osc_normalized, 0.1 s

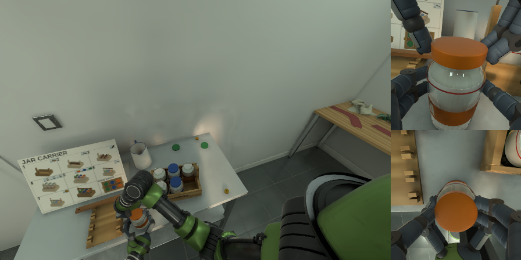R 425 139 122, 9 1 -100, 7 -100 0, 51, tips 0 -35 146, 12 33 147, -12 33 147. L 420 137 66, 98 0 -21, 0 -100 1, 63, tips 0 39 145, 12 -41 146, -12 -41 147. Base. Head -20 41. Camera 111 -28 808, 71 -26 -65, -34 -94 0

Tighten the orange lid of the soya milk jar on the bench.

[0.000, 0.000, 0.000, 0.000, 0.000, 0.000, 0.45, 0.000, 0.082, -0.033, 0.000, -0.064, -0.020, 0.000, -0.062, -0.020, 0.000, 0.000, 0.000, 0.000, 0.000, 0.000, 0.23, 0.000, 0.000, 0.000, 0.000, 0.000, 0.000, 0.000, 0.000, 0.000, 0.000, 0.000, 0.000, 0.000, 0.000]
